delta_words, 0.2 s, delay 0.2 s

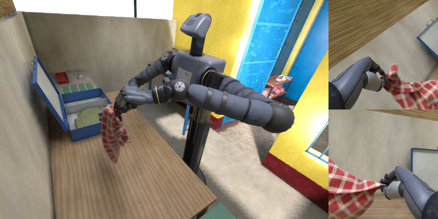R -286 526 700, -29 63 -72, -84 -52 -12, 0, tips 14 49 120, 23 53 126, 4 53 125, -12 48 122, -27 50 110. L -138 305 475, -61 79 -6, 79 61 7, 0, tips 16 -40 123, 17 -55 125, 7 -45 63, -10 -43 56, -22 -42 51. Base. Camera 806, 4 52 85, 100 -7 0

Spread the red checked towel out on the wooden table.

R left 10 up 63 away 24 tipaway 6 ccw 6 tipleft 6t505520489i497482492m501493496r500499500l500499500 L right 11 down 40 near 10 cw 1 tipright 3t503472486i505528485m500500500r499501501l500500500 B500500500
